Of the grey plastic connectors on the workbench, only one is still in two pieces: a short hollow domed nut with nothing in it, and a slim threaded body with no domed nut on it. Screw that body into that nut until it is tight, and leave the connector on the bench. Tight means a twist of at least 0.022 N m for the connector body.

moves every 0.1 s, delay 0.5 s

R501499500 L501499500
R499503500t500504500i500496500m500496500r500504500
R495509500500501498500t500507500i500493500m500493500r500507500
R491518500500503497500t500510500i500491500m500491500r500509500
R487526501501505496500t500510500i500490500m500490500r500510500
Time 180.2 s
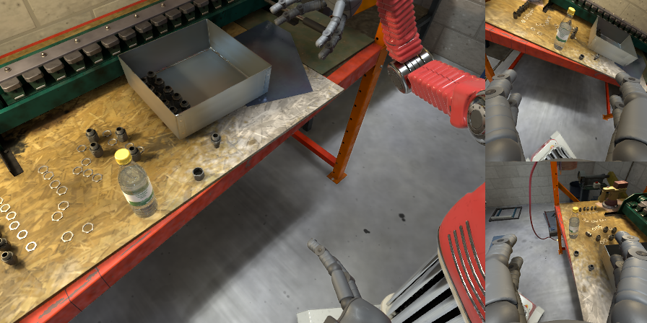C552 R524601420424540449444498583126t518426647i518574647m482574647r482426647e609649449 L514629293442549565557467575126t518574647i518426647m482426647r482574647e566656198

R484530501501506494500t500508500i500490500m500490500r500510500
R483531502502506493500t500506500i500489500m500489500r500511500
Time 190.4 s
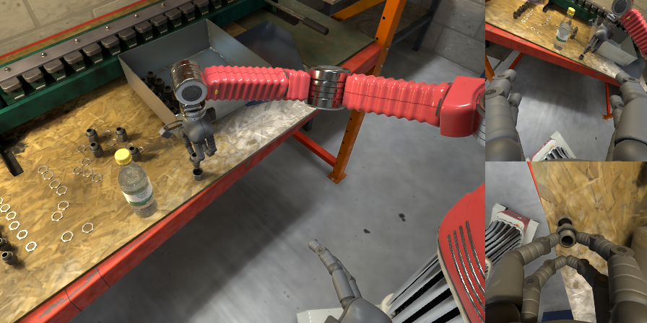C552 R466679400500600500445500583018t518485646i518520646m482505646r482495646e545636416 L514629293442549565557467575126t518574647i518426647m482426647r482574647e566656198

R501501499501500500500 Lt500495500i500505500m500505500r500495500
R501504499502500499500 Lt500492500i500508500m500508500r500492500
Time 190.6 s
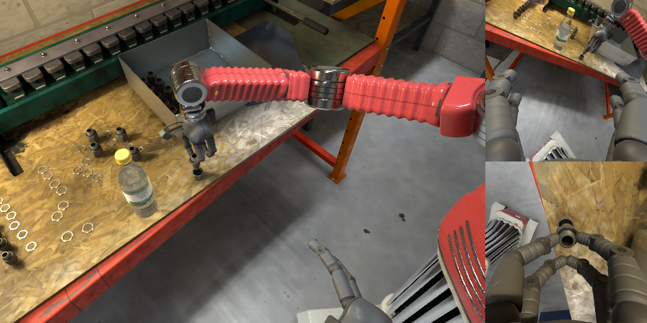C552 R466679400500600500443500582018t518486646i518520646m482505646r482495646e545636416 L515629293442549565557467575126t518574647i518426647m482426647r482574647e566656198

R502508498503500499500 Lt500490500i500510500m500510500r500490500
R501511499503500499500 Lt500490500i500510500m500510500r500490500
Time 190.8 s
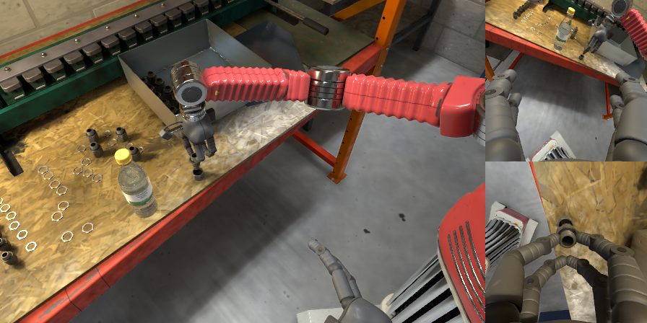C552 R466679400500600500443500582018t518486646i518520647m482505646r482495646e545636416 L514629293442549565557467575126t518574647i518426647m482426647r482574647e566656198

R501513500502500499500 Lt500492500i500510500m500510500r500490500
R501512500502500499500 Lt500494500i500511500m500511500r500489500
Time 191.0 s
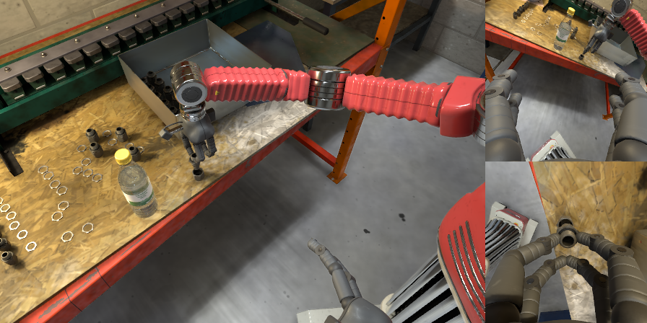C552 R466679400500600500443500582018t518486646i518520647m482505646r482495646e545636416 L514629293442549565557467575126t518573647i518427647m482427647r482573647e566656198

R501512499 Lt500495500i500511500m500511500r500489500
R501510499 Lt500494500i500511500m500511500r500489500
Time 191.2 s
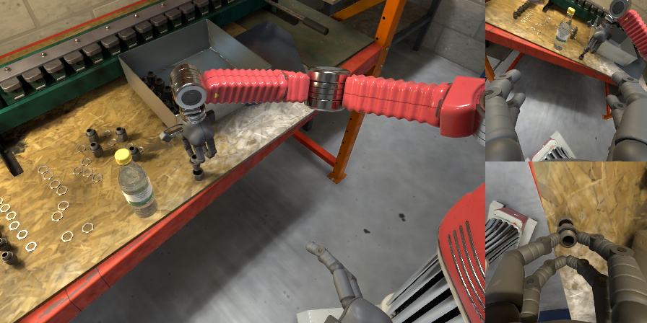C552 R466681400501600502443499582018t519487646i518520647m482505646r482495646e545636416 L515629293442549565557467575118t518567647i518433647m482433647r482567647e566656198

R501507500 Lt500493500i500511500m500511500r500489500
R501505500 Lt500492500i500511500m500511500r500489500
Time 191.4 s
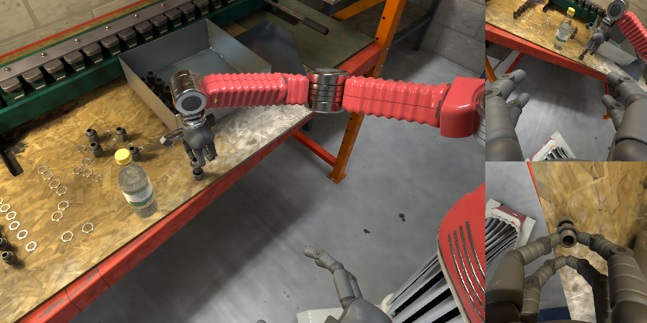C552 R466683400501600504443498582018t519487646i518520647m482505646r482495646e544637415 L515629293442549565557467575104t518560647i518440647m482440647r482560647e566656198

R501503500 Lt500492500i500512500m500512500r500488500
R501502500500502500500 Lt500492500i500512500m500512500r500488500
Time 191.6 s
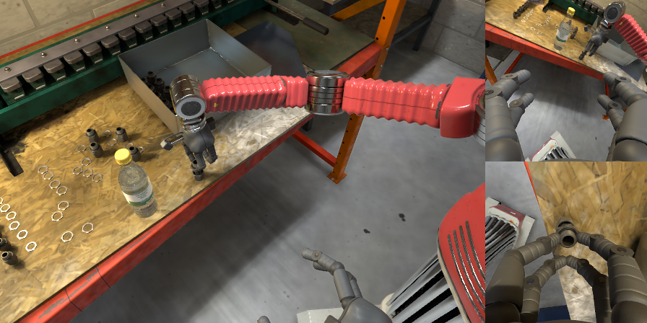C552 R466686400502600505443497582018t519487646i518520647m482505646r482495646e544638414 L514629293442549565557467575094t518556647i518446647m482446647r482554647e566656198

R501502499500512500500 Lt500492500i500512500m500512500r500488500
R502502497500524500500 Lt500491500i500505500m500505500r500495500
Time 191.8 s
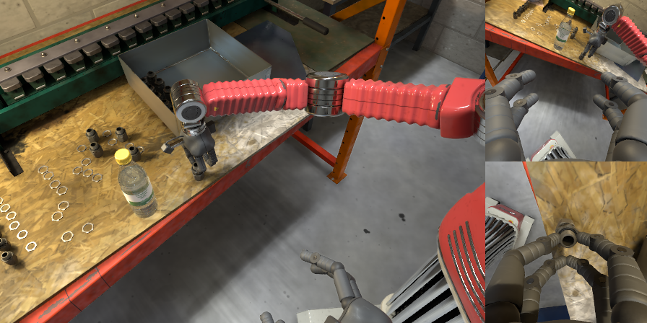C552 R466689400502600505443497582018t519487646i518520647m482505646r482495646e544639414 L514629293442549565557467575084t518553647i518453647m482453647r482547647e566656198

R502502494500540500500e498508492 Lt500490500i500505500m500505500r500495500
R501502492499552499500e496509488 Lt500490500
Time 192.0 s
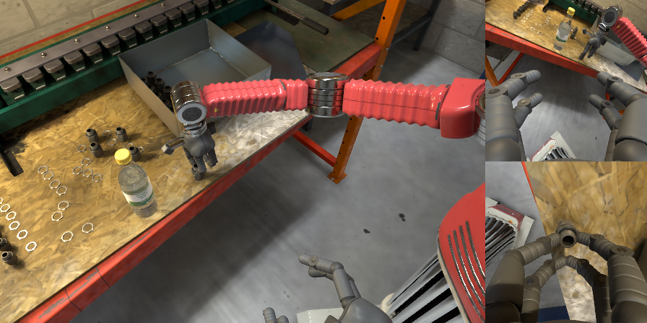C552 R466689400502600505443497582018t519487646i518520647m482505646r482495646e545639414 L515629293442549565557467575072t518547647i518460647m482460647r482540647e566656198

R500502491499559499500e495508487 Lt500495500
R499502491500560499500e495507487 Lt500494500
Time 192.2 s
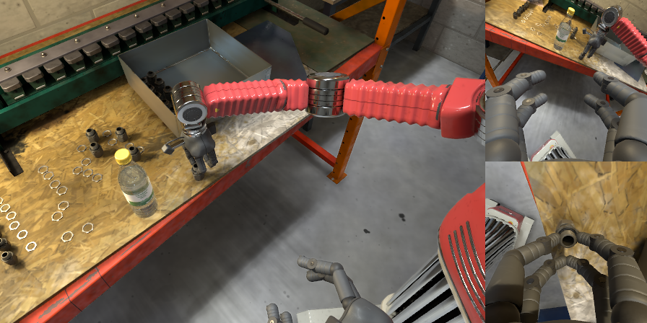C552 R466689400502600505445497584018t519487646i518520647m482505646r482495646e545639414 L515629293442549565557467575059t518542647i518467647m482467647r482533647e566656198

R497502492500560499500e495506487 Lt500496499i500506499m500506499r500494499
R495502493499559500500e495505488 Lt500498500i500501500m500501500r500499500
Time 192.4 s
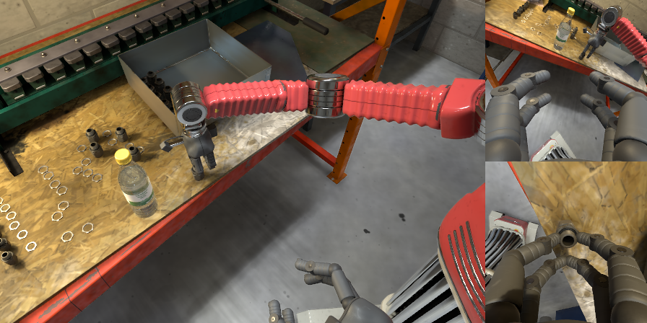C552 R466689399502600505463496593018t519487646i518520647m482505646r482495646e545640414 L515629293442549565557467575050t518537647i518471647m482471647r482529647e566656198

R494502495499560500500e496505488 Lt500499500
R493502496499560500500e496504489 Li500498500m500498500r500502500
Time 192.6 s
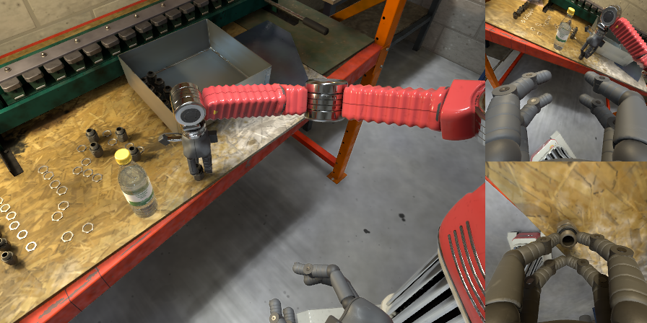C552 R466689397504600503501497600018t519487646i518520647m482505646r482495646e544642412 L515629293442549565557467575041t518530647i518473647m482473647r482527647e566656198

R492502498499559499500e497504488
R492502500499560500500
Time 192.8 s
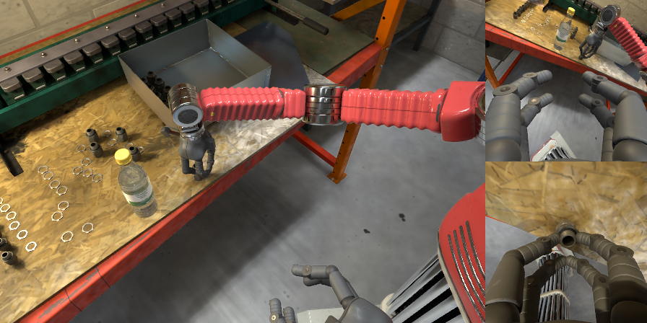C552 R466689395505600501542497591018t519487646i518520647m482505646r482495646e543643409 L515629293442549565557467575038t518528647i518473647m482473647r482527647e566656198

R492502501500561500500
R492502504500560500500
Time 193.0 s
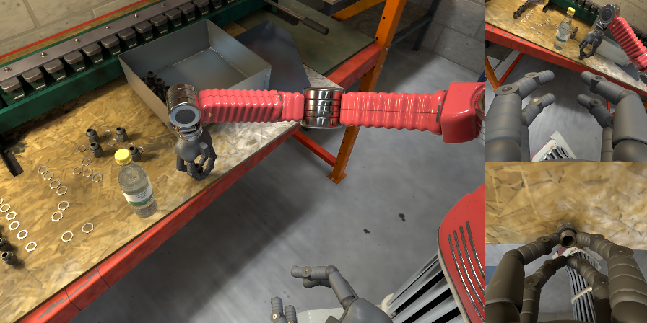C552 R464689394504600499575497566018t519487646i518520647m482505646r482495646e542644407 L515629293442549565557467575035t518527647i518476647m482476647r482524647e566656198

R493502505499560500500
R494502507499560501500
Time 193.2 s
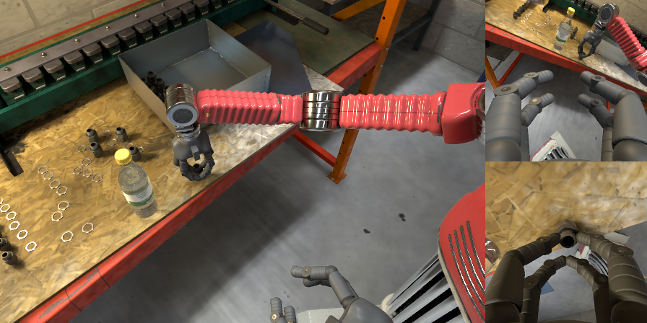C552 R463689393504600497595497530018t519487646i518520647m482505646r482495646e541644405 L515629293442549565557467575035t518526647i518475647m482475647r482525647e566656198

R496502508500560501500e502510495
R497502509500558500500
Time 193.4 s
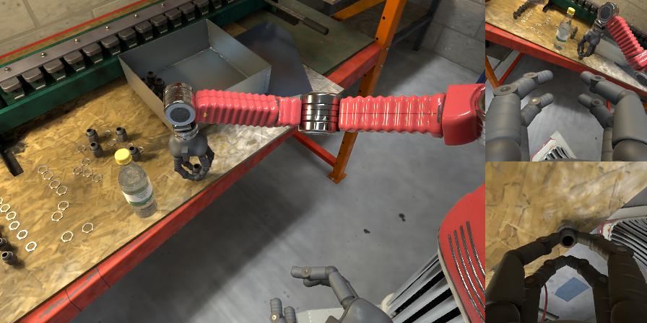C552 R461689393502600495599497489018t519487646i518520647m482505646r482495646e540645402 L515629293442549565557467575036t518526647i518474647m482474647r482526647e566656198

R499502508500549500500e503505500
R500502506500535500500e504501507
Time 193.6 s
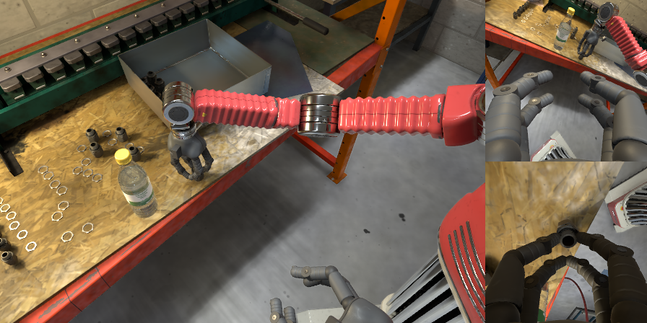C552 R459689394501600495586497449018t519487646i518520647m482505646r482495646e540645401 L515629293442549565557467575036t518526647i518474647m482474647r482526647e566656198

R501500504501519501500e503500508
R501498502e501498508
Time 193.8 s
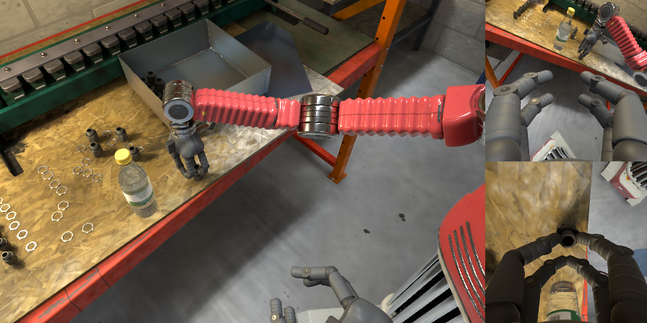C552 R458689395498600495558497419018t519487646i518520647m482505646r482495646e540645400 L515629293442549565557467575036t518526647i518474647m482474647r482526647e566656198

R501494501
R501489501
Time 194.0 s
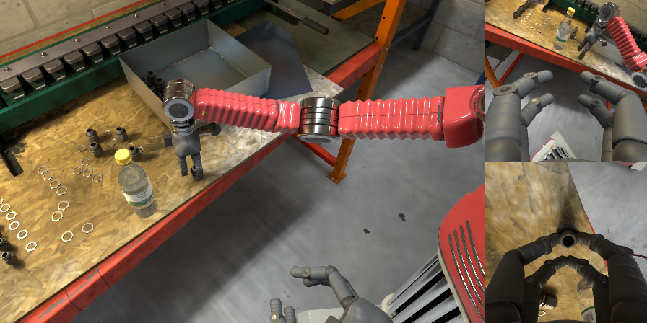C552 R457690397497600495521496402018t519487646i518520647m482505646r482495646e540647399 L515629293442549565557467575036t518526647i518474647m482474647r482526647e566656198

R501486500e499493505
R501487500e498491505
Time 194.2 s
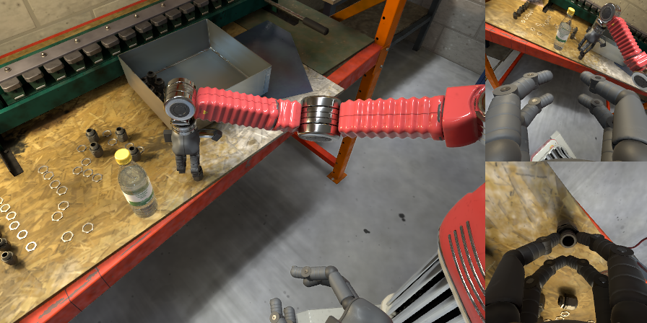C552 R458690398496600496501496400018t519487646i518520647m482505646r482495646e540647400 L515629293442549565557467575036t518526647i518474647m482474647r482526647e566656198

Re499495503
R500496500
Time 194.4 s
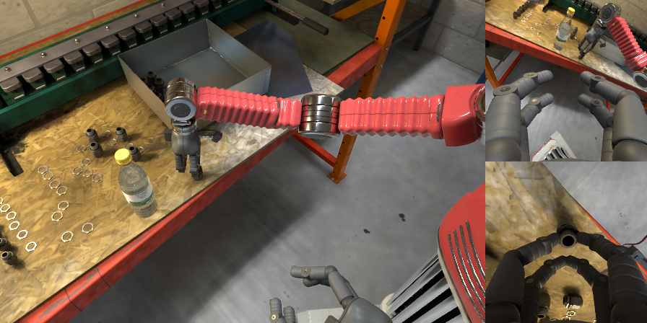C552 R457689398496600497498497400018t519487646i518520647m482505646r482495646e541646401 L514629293442549565557467575036t518526647i518474647m482474647r482526647e566656198

hold
hold
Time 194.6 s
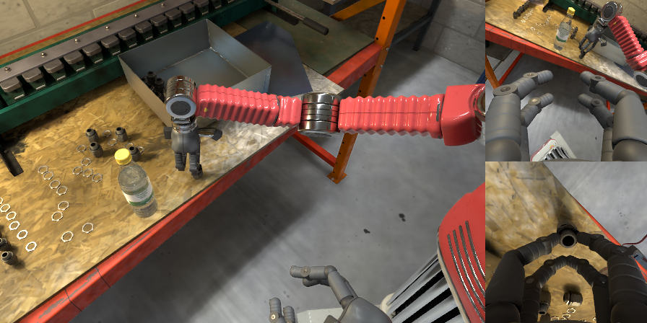C552 R457687398495600497498497400018t519487646i518520647m482505646r482495646e541646402 L514629293442549565557467575036t518526647i518474647m482474647r482526647e566656198

hold
R501497498497489500500e500494505 L496503502507496493500
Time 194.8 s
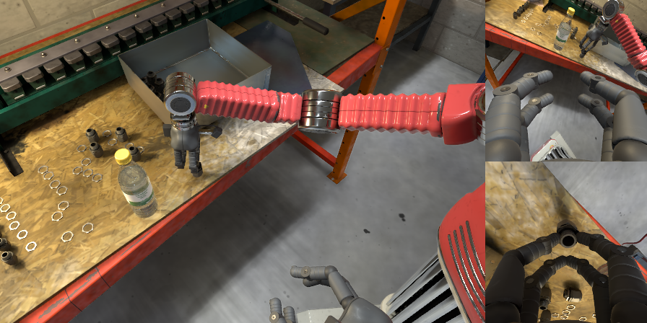C552 R458685398495600498498497400018t519487646i518520647m482505646r482495646e541644404 L515629293442549565557467575036t518526647i518474647m482474647r482526647e566656198

R502494494495477500500 L490507506516491484500
R503491488491463502500 L485512510525486474500
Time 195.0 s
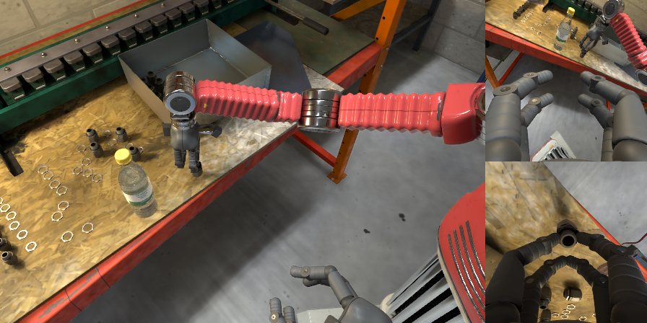C552 R457685398495600497498497400018t519487646i518520647m482505646r482495646e541643404 L514629293442549565557467575036t518526647i518474647m482474647r482526647e566656198

R506490480488452505500 L483514513532483466500
R508489475485448508500 L483515515535482462500
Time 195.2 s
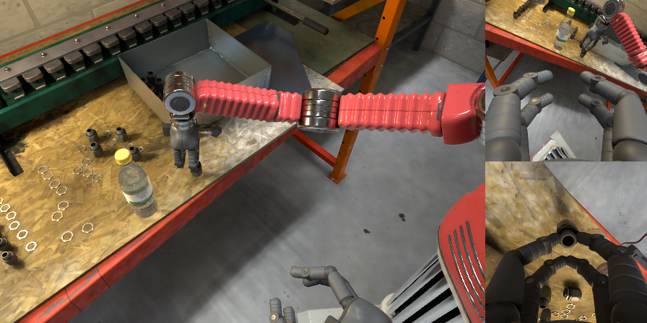C552 R457685398495600497498497400018t519487646i518520647m482505646r482495646e540643404 L514629293442549565557467575036t518526647i518474647m482474647r482526647e566656198

R511488471484448511500 L484516517536484460500e511536539
R513487469482449515500 L484516517535486459500e512533541
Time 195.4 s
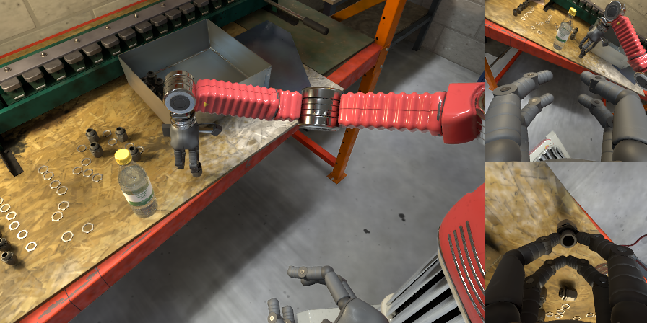C552 R457684397496600495508495400018t519487646i518520647m482505646r482495646e540643404 L513630293443549566552458575036t518526647i518474647m482474647r482526647e566657199

R516486466481449519500 L483517517534488456500
R517486467481451523500 L484515517533490455500
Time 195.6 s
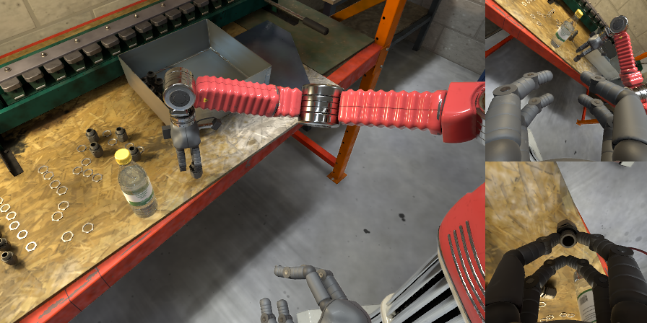C552 R458683394497599486536489407018t519487646i518520647m482505646r482495646e540641405 L510632296446547570533435569036t518526647i518474647m482474647r482526647e567662203

R518486468481455526500 L485515516531493455500
R518486469480457530500 L485516514530495454500
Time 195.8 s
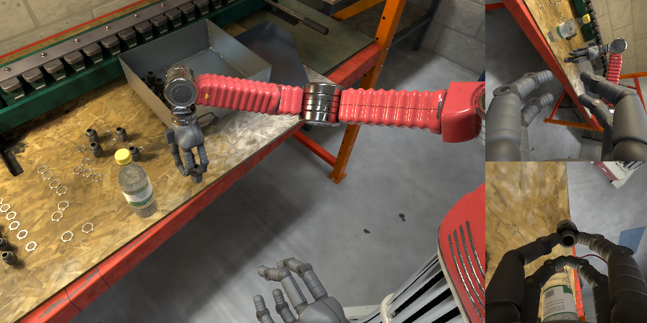C552 R460681388498597475568483429018t519487646i518520647m482505646r482495646e541641407 L506636299449543575504415552036t518526647i518474647m482474647r482526647e569669209

R519486470480459533500e516524503 L484517513528496453500e505510535
R519487471481462536500e517527501 L484517512526498451500e501506533
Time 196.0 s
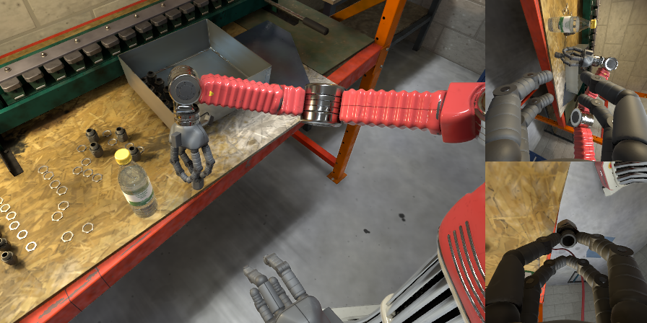C552 R463678381499592462591485460018t519487646i518520647m482505646r482495646e542643408 L503639303454537581473408527036t518526647i518474647m482474647r482526647e571676218

R519488472481465540500e518528499 L484516511525501450500e497501529
R518489473482468543500 L484516510523503449500e493496524
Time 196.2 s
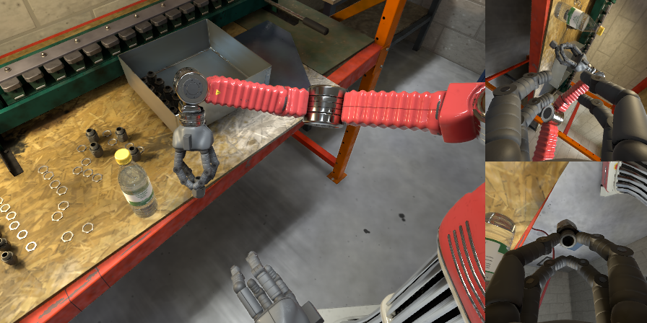C552 R466675374499586449600498494018t519487646i518520647m482505646r482495646e545646410 L499643306460531586443418504036t518526647i518474647m482474647r482526647e573681225

R517489474483471545500 L484515509520505449500e490493521
R517490474484474548500 L485515509518507447500e486490518
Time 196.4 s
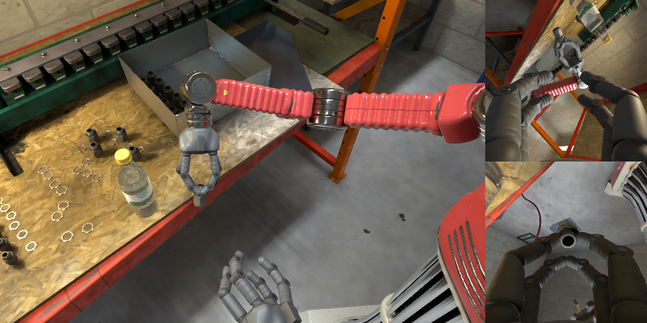C552 R470672367498577437595521523018t519487646i518520647m482505646r482495646e548650412 L496646309467524591420442486036t518526647i518474647m482474647r482526647e574683232

R515491475485477550500 L486515509515508447500e485488515
R514492474488481552500 L487513510513509447500e483484513
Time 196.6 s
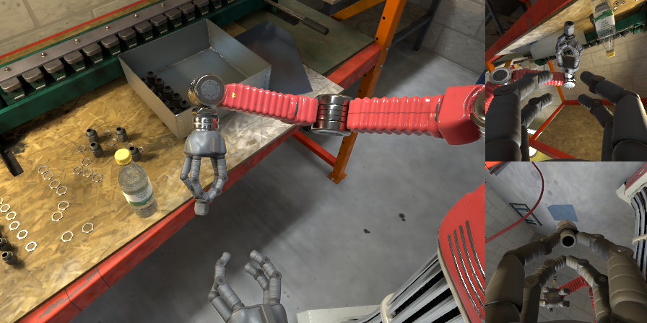C552 R474670361497567426577548541018t519487646i518520647m482505646r482495646e551655412 L493650312474517595405477478036t518526647i518474647m482474647r482526647e575685239

R513492474490484551500 L488511511511510447500e481482511
R511493477493488543500 L490509512508512446500e480480511
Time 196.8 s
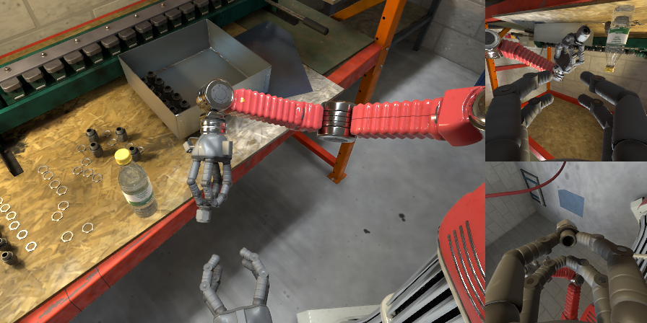C552 R477667355495556417548574547018t519487646i518520647m482505646r482495646e555661412 L489653314482509598403516480036t518526647i518474647m482474647r482526647e573684245

R507495483495492532500 L492507515506513446500
R504497490497496518500 L494503519503513448500
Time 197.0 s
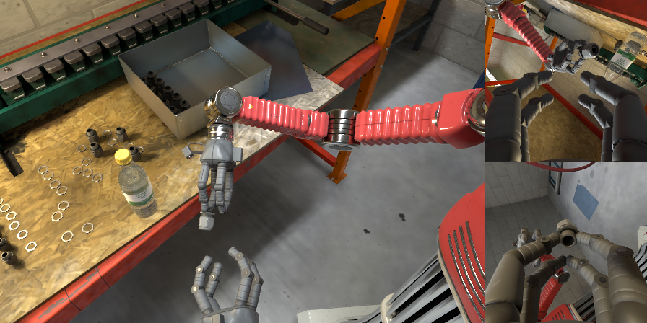C552 R480665350493544411512589543018t519487646i518520647m482505646r482495646e559667410 L486656316490502599416553490036t518526647i518474647m482474647r482526647e571682249

R502498497499499507500 L497501520501512453500
R501498500500500501500 L500499515500508470500
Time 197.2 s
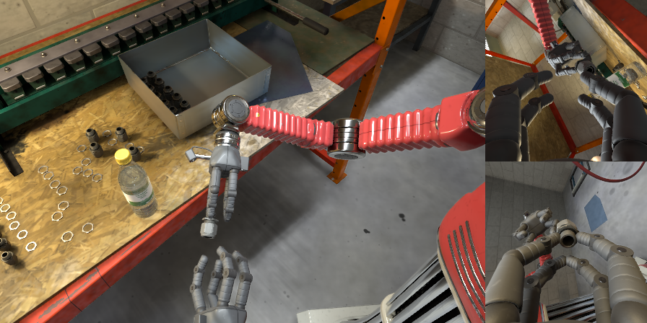C552 R483663344490533406473590535018t519487646i518520647m482505646r482495646e563673407 L484659318496495600441581502036t518526647i518474647m482474647r482526647e567679251

L502498510500504485500
L501498505500501496500
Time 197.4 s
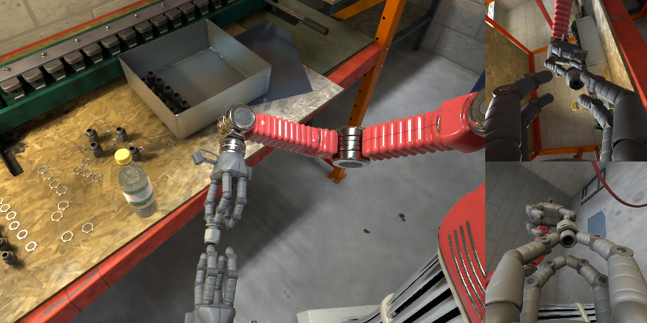C552 R485662340489526404446580528018t519487646i518520647m482505646r482495646e566677404 L482661320502489599476596511036t518526647i518474647m482474647r482526647e563675254

L501499502500500499500
hold
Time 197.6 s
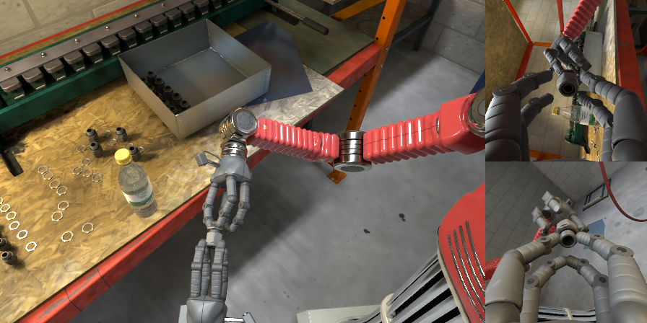C552 R485662338489523403438574525018t519487646i518520647m482505646r482495646e567679402 L480661325507485599513598514036t518526647i518474647m482474647r482526647e559670256

hold
L501498499t500496500i500503500m500503500r500497500
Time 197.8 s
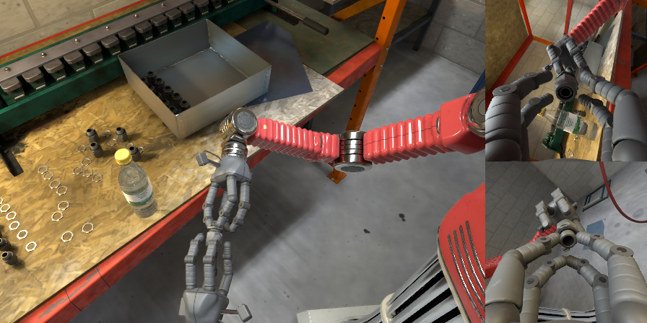C552 R485662338489523403438574525018t519487646i518520647m482505646r482495646e567679402 L480661327509483598532594513036t518526647i518474647m482474647r482526647e556667257

Lt500495500i500505500m500505500r500495500
Lt500495500i500505500m500505500r500495500
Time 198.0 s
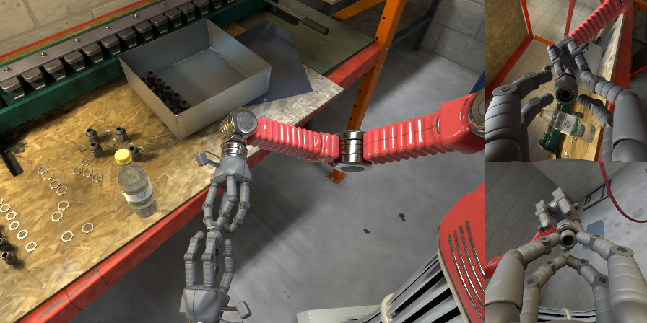C552 R485662338489523403438574525018t519487646i518520647m482505646r482495646e567679402 L480661328509483598534593513036t518526647i518474647m482474647r482526647e556667258

Lt500495500i500505500m500505500r500495500
Lt500495500i500505500m500505500r500495500
Lt500495500i500505500m500505500r500495500
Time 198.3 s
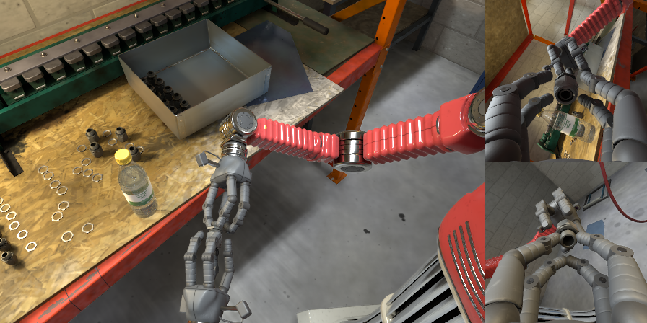C552 R485662338489523403438574525018t519487646i518520647m482505646r482495646e567679402 L480661328509483598534593513035t518526647i518474647m482474647r482526647e556667258

Lt500495500i500505500m500505500r500495500
Lt500495500i500505500m500505500r500495500
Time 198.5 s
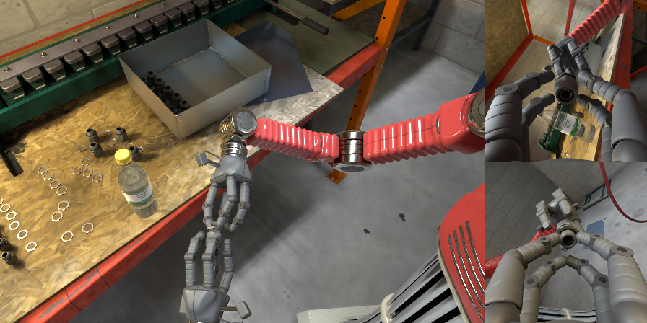C552 R485662338489523403438574525018t519487646i518520647m482505646r482495646e567679402 L480661328509483598534593513028t518522647i518477647m482477647r482523647e556667258

Lt500495500i500505500m500505500r500495500
Lt500495500i500505500m500501500r500495500
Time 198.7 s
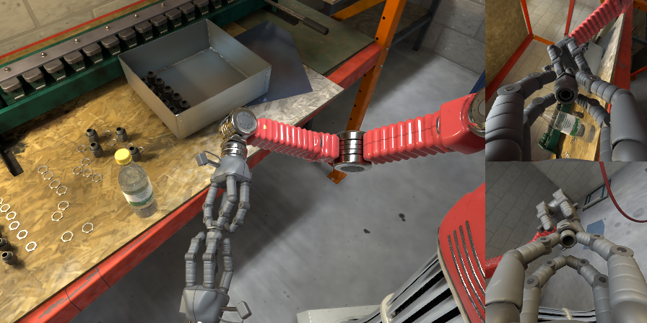C552 R485662338489523403438574525018t519487646i518520647m482505646r482495646e567679402 L480661328509483598534593513023t518519647i518480647m482480647r482520647e556667258

Lt500494500i500505500r500499500
Lt500494499i500501499m500500499
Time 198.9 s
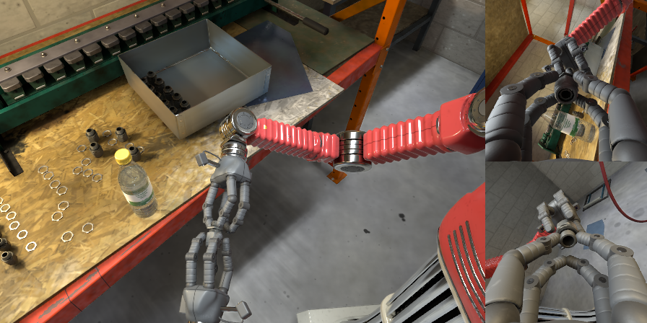C552 R485662338489523403438574525018t519487646i518520647m482505646r482495646e567679402 L480661328509483598534593513017t518516647i518483647m482483647r482517647e556667258

Lt500497499i500502499m500503499r500497499
Lt500495497i500507497m500508497r500492497
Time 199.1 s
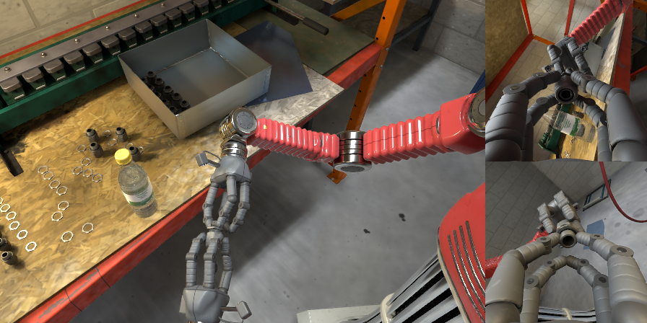C552 R485662338489523403438574525018t519487646i518520647m482505646r482495646e567679402 L480661328509483598534593513011t518513647i518486647m482485647r482515647e556667258

Lt500492496i500513495m500513495r500487495
Lt500491496i500513495m500514495r500487495
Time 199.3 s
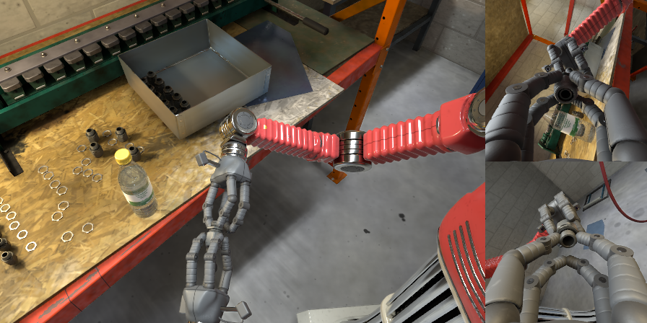C552 R485662338489523403438574525018t519487646i518520647m482505646r482495646e567679402 L480661328509483598534593513007t519511647i518488647m482485647r482513647e556667258

R502498500500501494500 L501498500501499506500t499494497i500510496m500510496r500490496
R502496499498503483500 L501498501502497517500m500509497
